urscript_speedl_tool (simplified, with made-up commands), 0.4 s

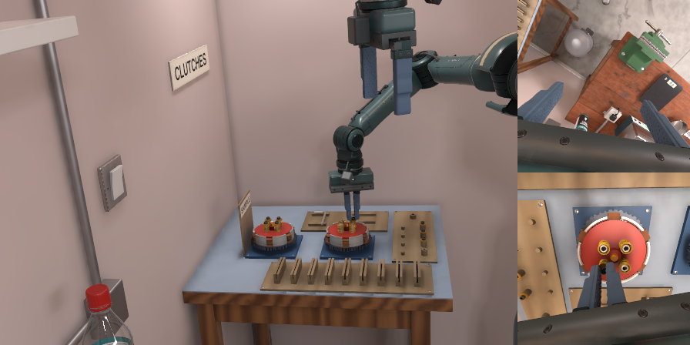R 188 638 1513, 0 100 0, -100 0 0, 9. L 159 187 850, 0 100 0, 18 0 -98, 110. Base. Camera 724, -3 31 95, 100 9 0

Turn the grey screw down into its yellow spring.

right: speedl(in_tool([0.001, 0.000, 0.000, -0.02, 0.00, 0.88]), a=5)
right: rq_move(255)
left: speedl(in_tool([0.000, 0.000, 0.000, 0.00, 0.00, 0.00]), a=5)
left: rq_move(0)
set_base([0.000, 0.000, 0.000])
